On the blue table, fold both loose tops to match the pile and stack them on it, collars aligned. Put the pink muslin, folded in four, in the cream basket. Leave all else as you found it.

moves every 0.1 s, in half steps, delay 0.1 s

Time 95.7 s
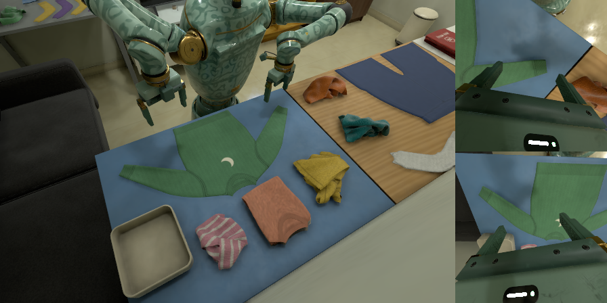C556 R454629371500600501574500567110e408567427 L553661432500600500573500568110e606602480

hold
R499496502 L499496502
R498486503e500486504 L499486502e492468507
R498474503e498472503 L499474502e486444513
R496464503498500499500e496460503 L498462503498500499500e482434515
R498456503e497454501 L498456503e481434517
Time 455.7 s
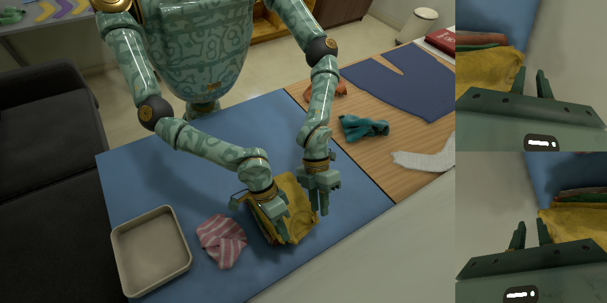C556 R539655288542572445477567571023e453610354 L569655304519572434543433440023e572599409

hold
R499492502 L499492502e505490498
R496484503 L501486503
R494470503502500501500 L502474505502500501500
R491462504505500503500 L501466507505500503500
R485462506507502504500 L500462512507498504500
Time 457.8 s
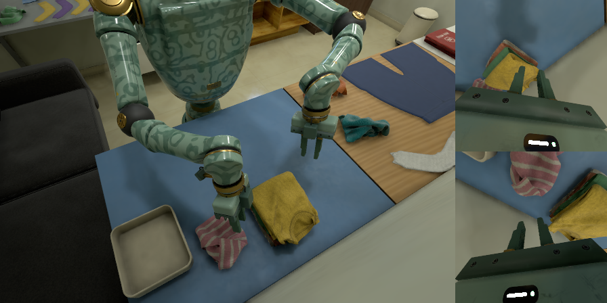C556 R507646292520592465542524587026e438614351 L563640345513594469588474459029e593587425

R465514506514532492500 L472512571508478518500
R465516506514532492500 L471512573507480516500
R466518504514532492500 L467514576507480516500
R468520505515532490500 L466516575508480518500
R472520505512530491500 L468518567507482516500
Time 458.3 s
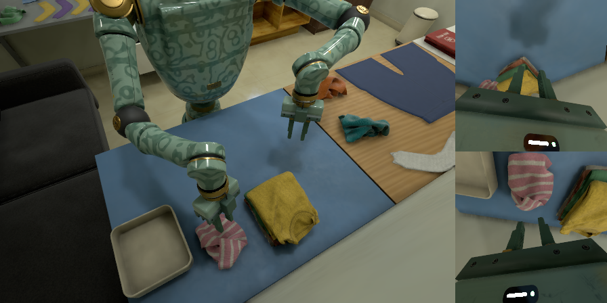C556 R498650293518594471568509573029e433618353 L555643364504597476596490475029e598587434

R477518505510526494500 L470516559507484513500
R483512502507518495500 L478512545504488509500
R488508500505510498500 L484508528503494506500
R495504502503504499500 L493504512
hold
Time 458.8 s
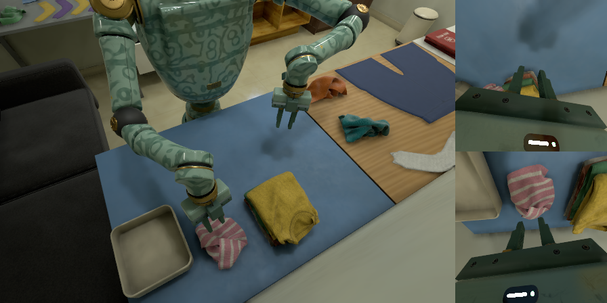C556 R493654294518595475580501560029e431620354 L550646376498598479599499486029e600588439

hold
L499498502
hold
R502498501 B500499500
R505498503 B500498500
R507500504 L500500500500498500500 B500496500
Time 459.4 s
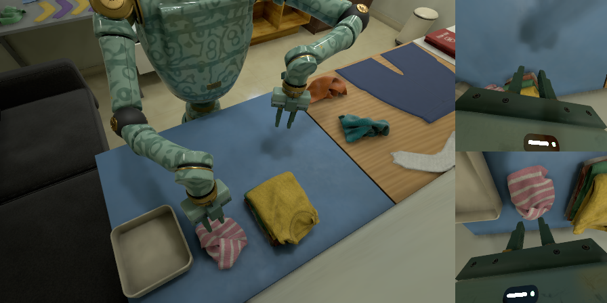C556 R493654294518595476580500560029e431620354 L549646376498598480599499486029e600588439

R510500506 B500494500
R512498507 L497498501500500500500 B500492500
R516498509 L497498501 B500491500
R517500510 B500490500
R521500512 B499489500
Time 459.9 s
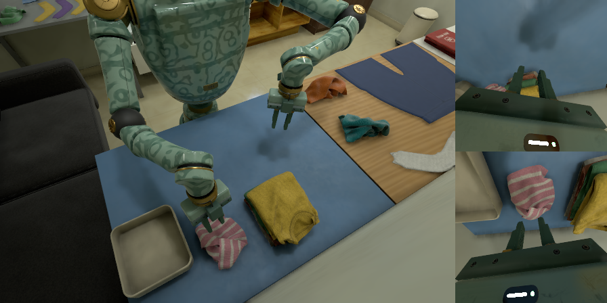C556 R493654294518595476580500560029e430620353 L545646374498598480599499486029e596588437

R523498513 B499487499
R524498514 B500486499
R524500514 B500485500
R527500513 B500485500
R531498515 B500484500
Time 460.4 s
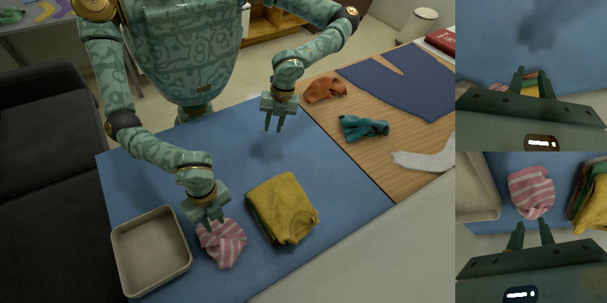C556 R493654294518595476580500560029e428620350 L539646371498598480599499486029e589588433

R530498516 B500483499
R529500514 B499483499
R531500515 B499483500
R530498516 B500484500
R530498516 B500484500
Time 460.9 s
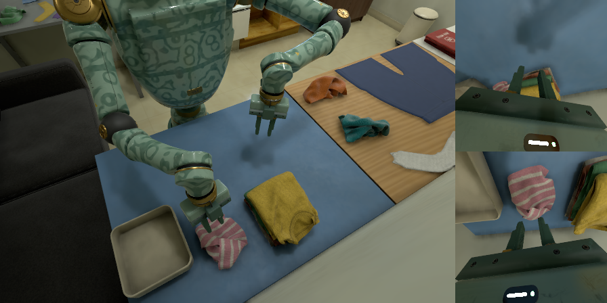C556 R493654294518595475580500560029e426619348 L530646367498598480599499486029e581588429

R529500514 B500484500
R529500514 B499484500
R524498514 B499486499
R524496514 B500486499
R523498513 B500487500
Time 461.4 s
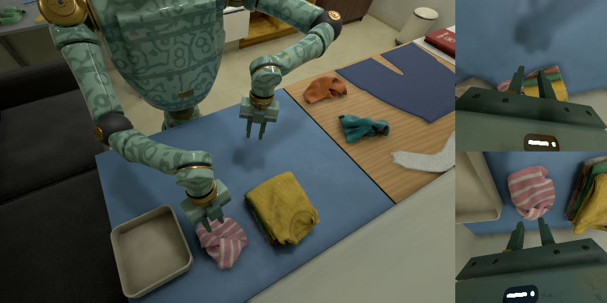C556 R493654294518595475580500560029e424618346 L523646363498598480599499486029e574588426

R520500509 B500489500
R517500510 B500490500
R516498509 B500491500
R512500507 B500493500
R509498505 B500495500
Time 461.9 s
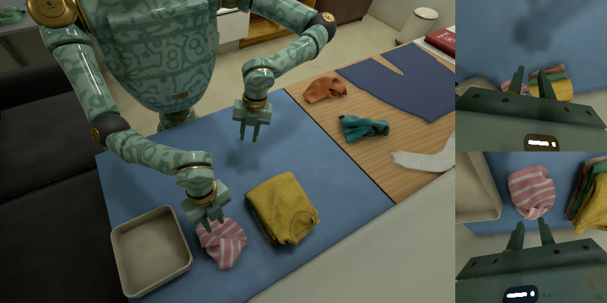C556 R493654294518595475580500560029e423617344 L518646361498598480599499486029e569588423

R507498504 B500496500
hold
hold
hold
hold
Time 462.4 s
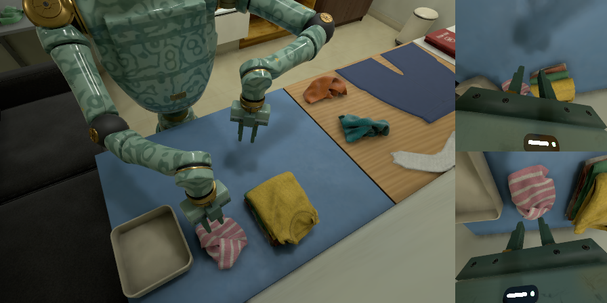C556 R493654294518595475580500560029e422616344 L518646360498598480599499486029e569588423

R499500502499498502500
R501502503495494504500
R502504505492488510500
R503506506490484515500
R503510506486478517500
